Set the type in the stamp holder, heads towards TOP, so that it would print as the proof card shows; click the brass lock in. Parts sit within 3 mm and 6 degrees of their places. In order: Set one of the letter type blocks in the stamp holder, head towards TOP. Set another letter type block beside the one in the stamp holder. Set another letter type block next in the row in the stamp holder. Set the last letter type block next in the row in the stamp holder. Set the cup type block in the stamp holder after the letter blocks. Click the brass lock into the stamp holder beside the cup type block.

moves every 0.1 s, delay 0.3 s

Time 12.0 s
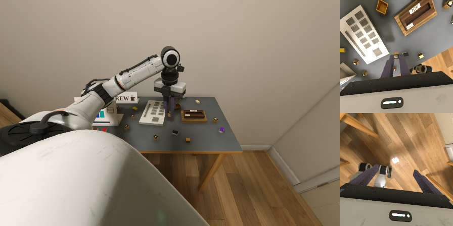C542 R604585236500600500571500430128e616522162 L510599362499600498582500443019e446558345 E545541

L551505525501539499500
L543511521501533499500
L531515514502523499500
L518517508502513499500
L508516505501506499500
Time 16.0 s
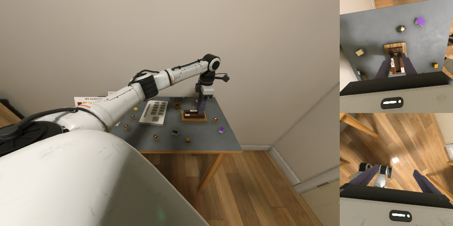C542 R604585236500600500571500430128e615522162 L545609379499600500503500400040e479552344 E545541

L437499499499486502500
L437501499499486502500
L437501499498485502500
L437500499498485502500
L437500499499486502500
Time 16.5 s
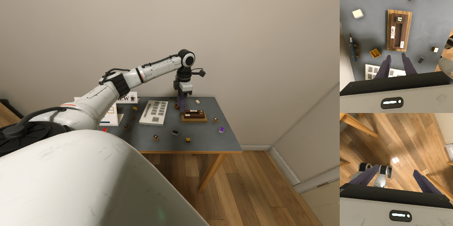C542 R604585235500600500571500430128e616523161 L515606379498600500526501404040e451553346 E545541

L437500500499486502500
L438500500498486502500
L439501499498486501500
L442504499499486501500
L451508500499488501500
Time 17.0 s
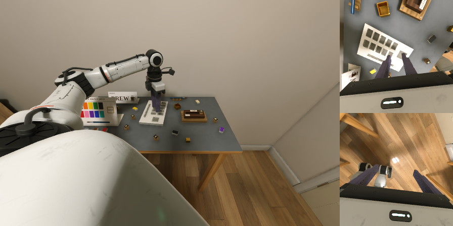C542 R604585235500600500571500430128e616523161 L477606378495600497554500416040e417547336 E545541

L463512500499491501500
L478513500499495501500
L490511500499498501500
L497506500500499501500
hold
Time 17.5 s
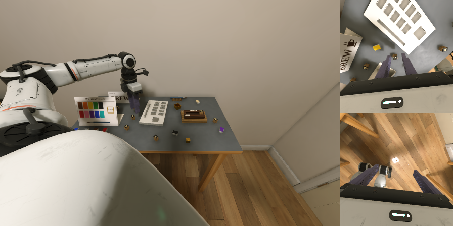C542 R604585235500600500571500430128e616522161 L452609378495600494571499429040e405540326 E545541

hold
hold
hold
L500503500
L500507499
L500513499500499500500
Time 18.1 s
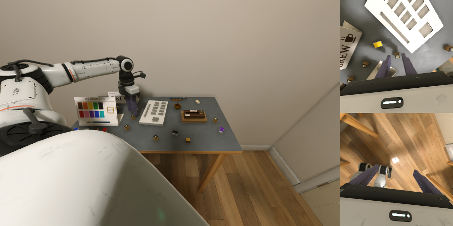C542 R604585235500600500571500430128e616522162 L449612377494600494572500431040e404539325 E545541

L500516498
L500514498
L500509499
L500504500
L500501500
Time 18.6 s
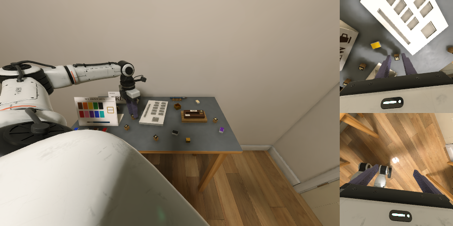C542 R604585235500600500571500430128e616522161 L449618377494600493573500432040e404540326 E545541

hold
hold
L500500500500500500460
hold
hold
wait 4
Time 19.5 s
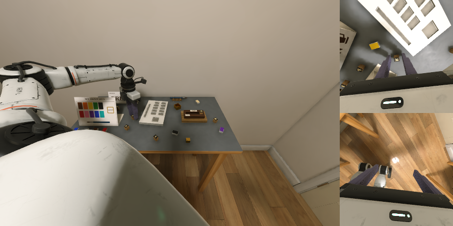C542 R604585235500600500571500430128e616522162 L449620377494600494573500432027e404540326 E545541

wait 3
L500495500500499500500
L502488500500497500500
L509477500500491500500
L518469500500482500500
L530466500499472500500
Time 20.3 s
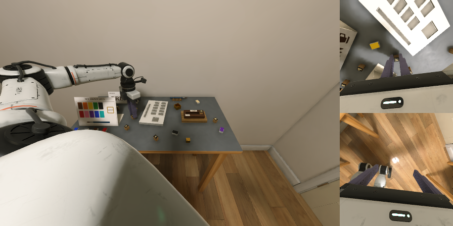C542 R604585235500600500571500430128e616522161 L449617377494600494574500433019e404539326 E545541

L540468500499465500500
L550478500500461500500
L557488500500459500500e534512523
L560496501500458500500
L562499502500458500500
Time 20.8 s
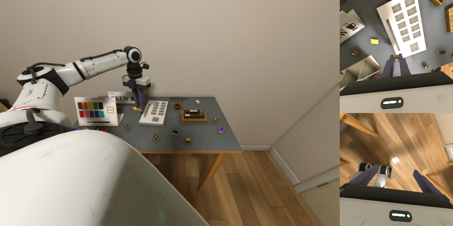C542 R604585236500600500571500430128e616522162 L468601377499600491598500482019e413545333 E545541

L563501501500458500500
L563500501501458499500
L562499502501458499500
L562500502500458499500
L562501502500458499500
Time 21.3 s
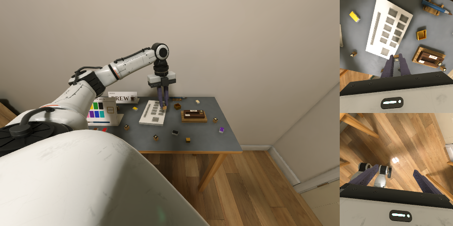C542 R604585235500600500571500430128e616522162 L499600377504600492586501551019e432550343 E545541

L560503502501459500500e549499502
L552507502501464500500
L542512501501470499500
L526517501501480499500
L514517501501490500500
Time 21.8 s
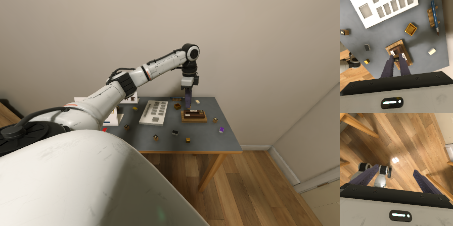C542 R604585236500600500571500430128e616522162 L535601379508600498519501598019e465553347 E545541

L506513501500496500500
L502508500
hold
hold
L500500501
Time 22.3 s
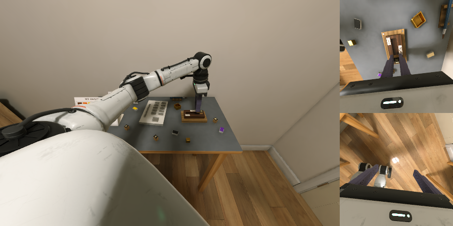C542 R604585235500600500571500430128e616522162 L543609379508600500499500600019e472556345 E545541

hold
L500500500
hold
hold
hold
L501501500
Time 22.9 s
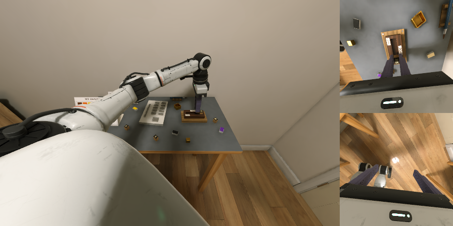C542 R604585235500600500571500430128e616522162 L543609379509600500499500600019e472556345 E545541

L502503499
L502504499
L501505499
L500505500
L501505500
L501505500
L502505500
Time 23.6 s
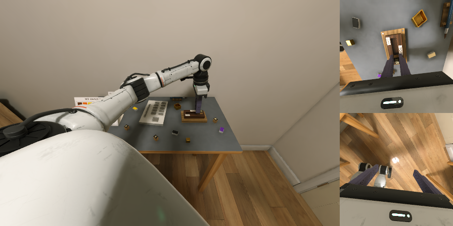C542 R604585235500600500571500430128e616522162 L543610379508600500499500600019e472556345 E545541

L502503500
L501501500
hold
hold
L500500500500500499521
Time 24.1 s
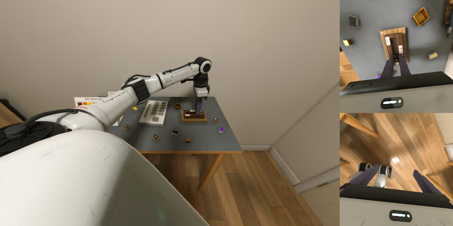C542 R604585235500600500571500430128e616522161 L544613379508600500500500600019e473557345 E545541

hold
hold
hold
hold
hold
L500498500
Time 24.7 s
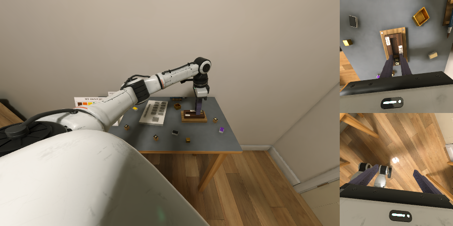C542 R604585235500600500571500430128e616522162 L544613379509600500500500600033e472558345 E545541

L499494500
L493489502500500501500
L482485506500499502500
L469486510500499503500
L456492514500499504500
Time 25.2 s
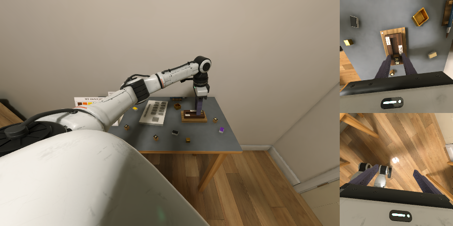C542 R604585235500600500571500430128e616522162 L544611379509600500500500600040e472557345 E545541

L448496516500499504500e465494504
L444499517499498505500
L442500518499498505500
L442501517500498505500
L441500516500499505500
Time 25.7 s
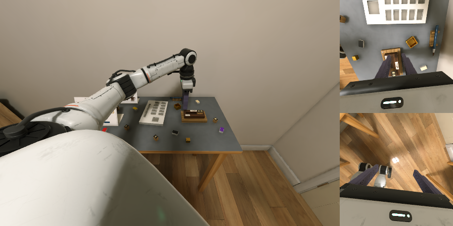C542 R604585235500600500571500430128e616522161 L519606387502600500497500600040e456553347 E545541

L441500515500499505500
L441500514499498505500
L441500512499498505500
L441500510500498505500
L440500510500499505500e472490491
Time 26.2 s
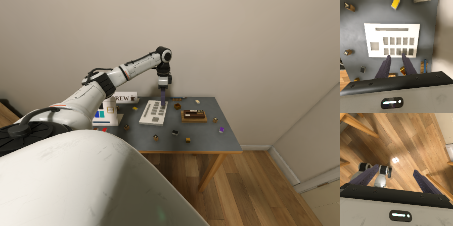C542 R604585236500600500571500430128e616522161 L489606394494600500494500600040e441552345 E545541

L440500510500499505500
L440500509500498505500
L440500508500498505500
L441499508500498505500
L441500506499498505500
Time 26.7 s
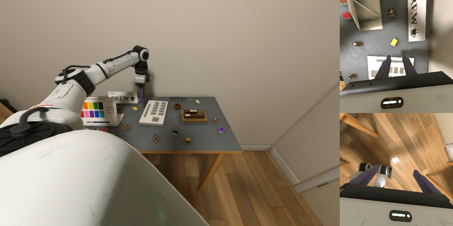C542 R604585236500600500571500430128e616522161 L452606400484599498491500600040e423548339 E545541

L440500503499499505500
L439499502500499505500
L439499501500498505500
L441501501500498505500
L441502501500499505500
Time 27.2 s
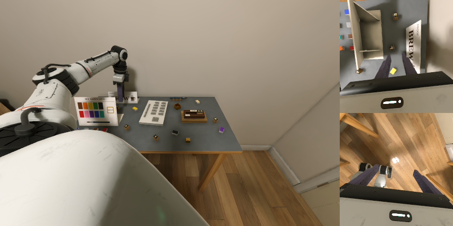C542 R604585235500600500571500430128e616522161 L422606403476597497488501599040e415545334 E545541

L447505501499499505500
L458510501500499504500
L473512501500499503500
L485510500
L495508501500500501500
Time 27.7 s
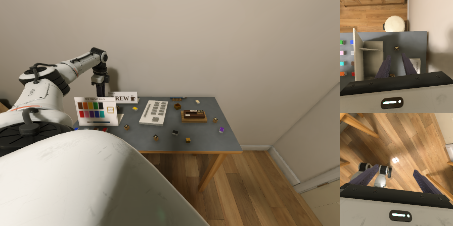C542 R604585236500600500571500430128e616522162 L391607403469595495485501599040e411543331 E545541

hold
hold
hold
hold
L500500500
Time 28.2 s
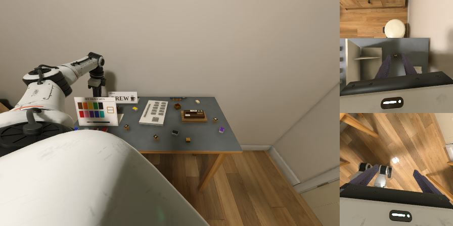C542 R604585235500600500571500430128e616522161 L385612403467594494485500599040e411545332 E545541

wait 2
L500503500
L500507499
L500513499
L500516499500501500500
L500514499
L499509500
L500504500
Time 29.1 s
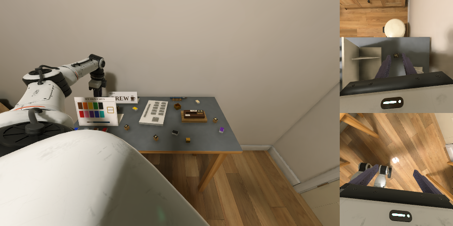C542 R604585236500600500571500430128e616522162 L385615403466594495485500599040e411545332 E545541

hold
hold
hold
L500500500500500500460
hold
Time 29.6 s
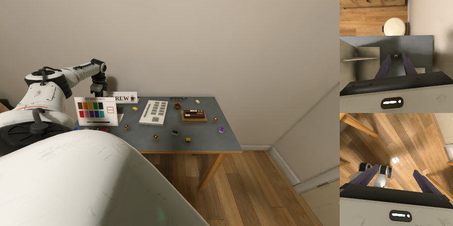C542 R604585235500600500571500430128e616522162 L385619402466594495486500599040e411546332 E545541

hold
hold
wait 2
L500497500
L501492500500501500500
L506483500500506500500
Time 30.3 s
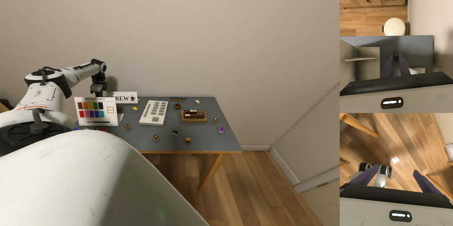C542 R604585235500600500571500430128e616522162 L385619402466594495486500599019e411546332 E545541

L513472499500512500500
L523466498500521500500
L535466496500529500500
L546473495500534500500
L554485494499537500500e487493486
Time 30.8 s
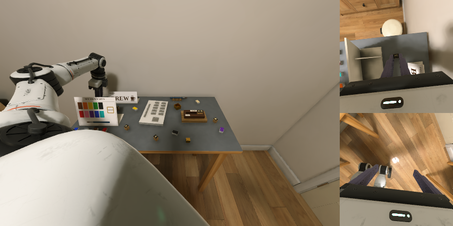C542 R604585235500600500571500430128e616522161 L389610402466594500499500600019e408543329 E545541

L560494493499538499500
L563498493499538499500
L565500492499537499500
L566501492500537499500
L566501492500538499500
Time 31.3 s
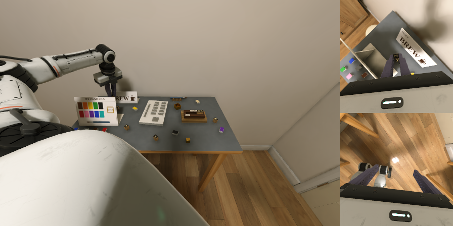C542 R604584235500600500571500430128e616522162 L417599399473594521562500578019e399536320 E545541

L566501491499538500500
L565500491500537500500
L565500490500537499500
L565500489500538499500
L566500489500538499500
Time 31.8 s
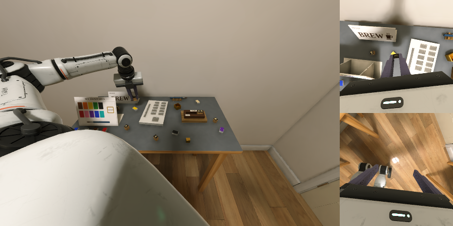C542 R604584236500600500571500430128e616522162 L454599395493594534599501517019e401537322 E545541

L565500488500537500500
L564500488500537500500e528512521
L564500487500538500500
L564499487500538500500
L563501487500537500500
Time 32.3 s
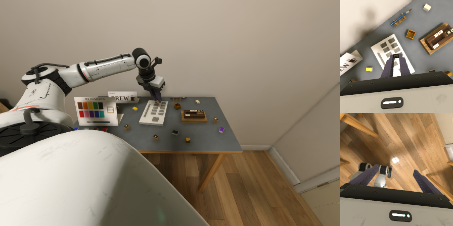C542 R604584235500600500571500430128e616522162 L490599389517594529585501448019e411544332 E545541

L563501487500537499500
L558504487500535499500
L548509489501530499500
L535514492501522499500
L521516496501513499500
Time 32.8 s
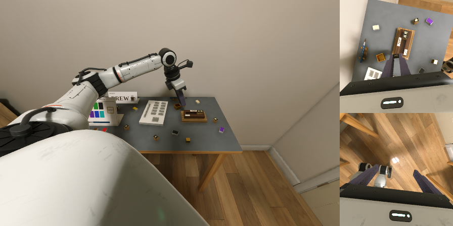C542 R604585235500600500571500430128e616522162 L525600382532594509530499405019e434551343 E545541

L510514498501506500500
L503510500
L500506501500500500500
hold
hold
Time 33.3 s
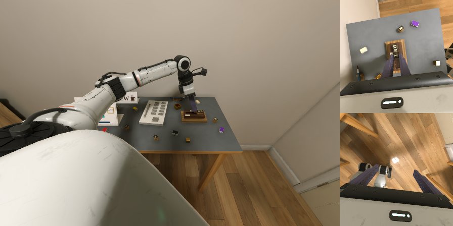C542 R604585236500600500571500430128e616523162 L539608379534594501500500400019e450556346 E545541

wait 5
L501501500
L502502500
L502504499
L501505500
L501505500
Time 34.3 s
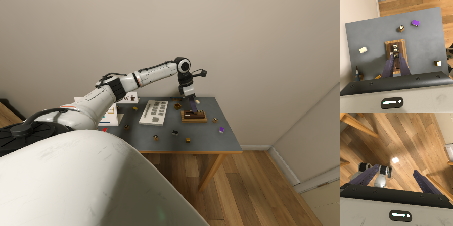C542 R604585235500600500571500430128e616522162 L539609379534594500500500400019e450556346 E545541

L501505500
L501506500e500500500
L502506500e499498500
L502503500
hold
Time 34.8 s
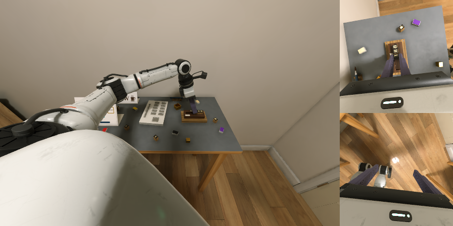C542 R604585236500600500571500430128e616523162 L540611379534594500500500400019e450557346 E545541

hold
L500500500500500500521
hold
hold
hold
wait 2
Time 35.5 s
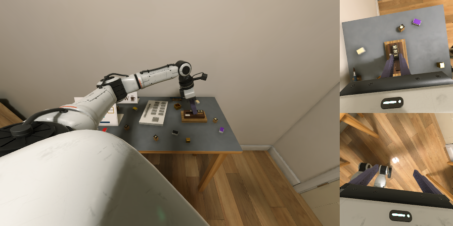C542 R604585236500600500571500430128e616522162 L540612379534594500500500400029e451557346 E545541

L500499500
L499495499500501500500
L498491498500504500500
L491487493500512502500
L482486485501522504500
L473490477502534505500
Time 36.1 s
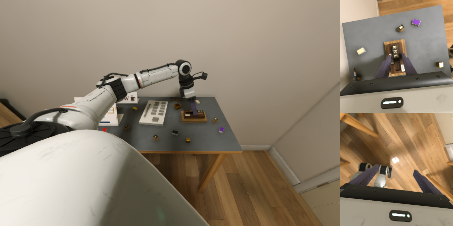C542 R604585235500600500571500430128e616522161 L540611379534594500499500400040e450556346 E545541

L465496472502542506500
L461499470503546506500
L459500469504548506500
L458501469505548505500
L459501470506548504500
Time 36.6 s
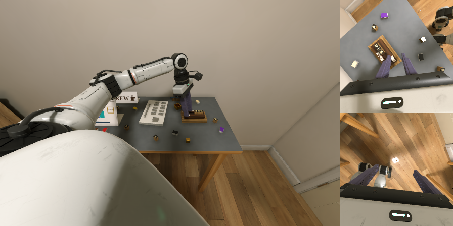C542 R604585235500600500571500430128e616522161 L527606368522597487444501417040e446554346 E545541

L460501472507549503500e472491493
L460501472507549502500
L461502473506548500500
L464504474506546499500
L471509478505540498500
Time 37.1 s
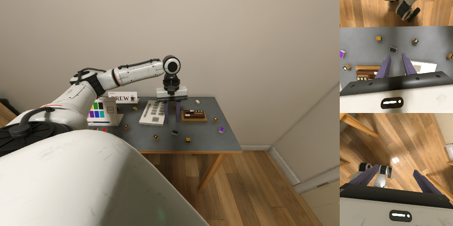C542 R604585235500600500571500430128e616522161 L504606351501599489400501495040e433551343 E545541

L478513483504532498500
L487513490502521499500
L495511496500510500500
L499506499500504500500
hold
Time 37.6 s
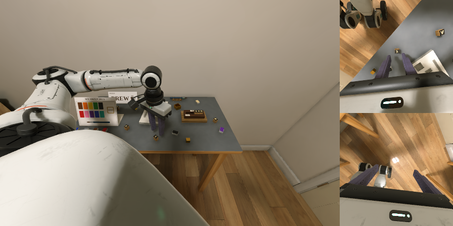C542 R604585236500600500571500430128e616523162 L488611339500600500425500566040e414545333 E545541

L500500500
hold
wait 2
L500503500
L499508501500499500500
L499513501
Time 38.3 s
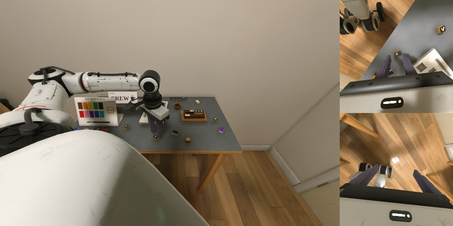C542 R604585235500600500571500430128e616522162 L488613339500600500427500568040e413545333 E545541

L499516502
L500514501
L500509501499499500500
L500504500
L500501500500500499500
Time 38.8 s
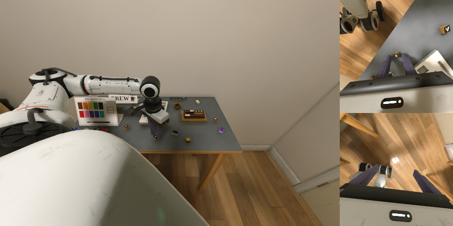C542 R604585235500600500571500430128e616522161 L487619339499600500426499568040e413546333 E545541

hold
hold
L500500500500500500460
hold
hold
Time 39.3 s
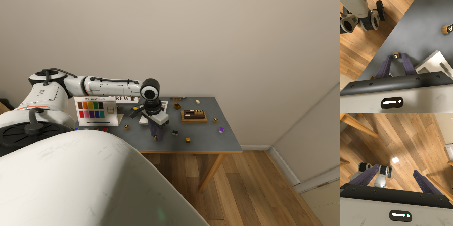C542 R604585235500600500571500430128e616522162 L487620339500600500426501567040e413546333 E545541

hold
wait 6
L500499500
L500495500500499500500
L501490501500497500500
L505480505500490500500
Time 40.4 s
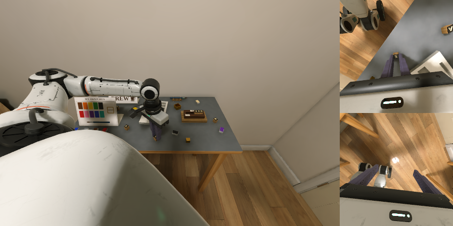C542 R604585235500600500571500430128e616522162 L487620339500600500426501567019e413546333 E545541

L511472509500480500500
L517468514500468501500
L523468519500459501500
L529475524500454500500e532504517
L532484527500453500500e535504516
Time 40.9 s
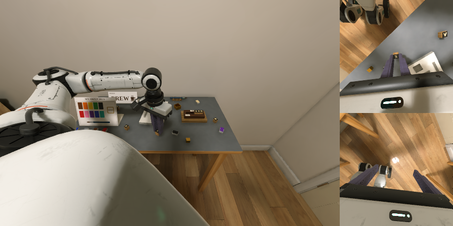C542 R604585236500600500571500430128e616522162 L491610342500600500412501548019e415546334 E545541

L535493530500452500500e539504515
L538498531501452500500
L539500532501452500500
L539500532501452500500
L538501532501452500500
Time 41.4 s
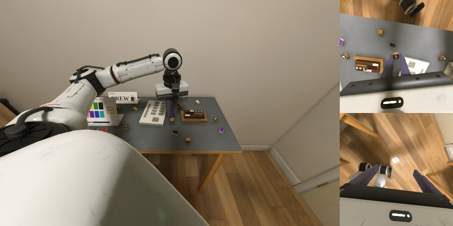C542 R604585235500600500571500430128e616522161 L510600359500600499411499454019e438550345 E545541

L537504531502453500500
L532509527502458499500
L526514521501466499500
L517516514501478499500
L509517507501489500500
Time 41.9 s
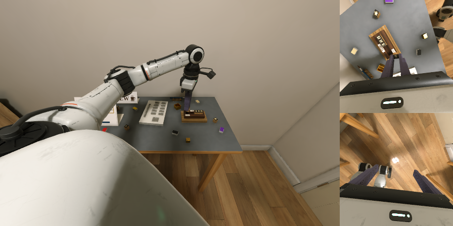C542 R604585235500600500571500430128e616522162 L528601374500600499472499404019e459551347 E545541

L504513503501496500500
L502508501
L501504500
hold
hold
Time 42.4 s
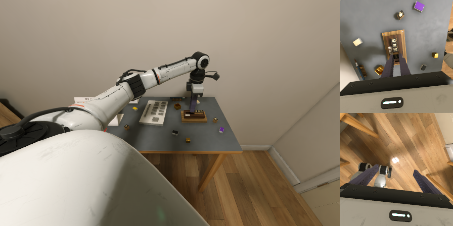C542 R604585236500600500571500430128e616522162 L535609379500600500501500400019e469554346 E545541

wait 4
L500501500
L500503499
L500504499
L500505499
L500505500
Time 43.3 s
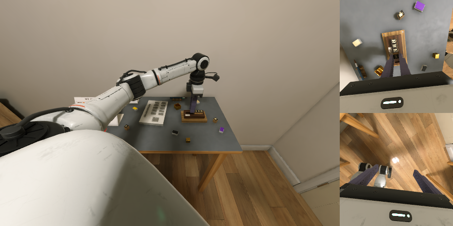C542 R604585235500600500571500430128e616522162 L535610379500600500500500400019e469554346 E545541

L501506500e499499500
L502508499
L503506500
L502503500
hold
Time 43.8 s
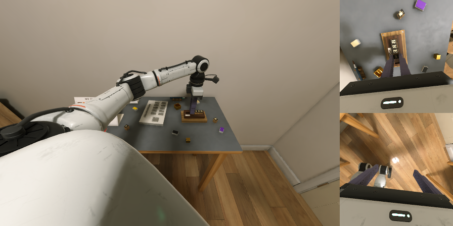C542 R604585235500600500571500430128e616522162 L535612379500600500500500400019e469554346 E545541

hold
L500501499500500500521
hold
hold
hold
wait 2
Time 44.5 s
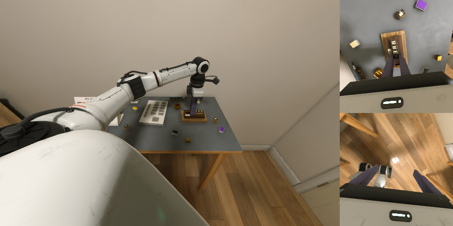C542 R604584236500600500571500430128e616522162 L536613379500600500500500400019e469554346 E545541

L501496501
L503491500500499499500
L512487498500494498500
L526484496500488496500
L543486493501483494500
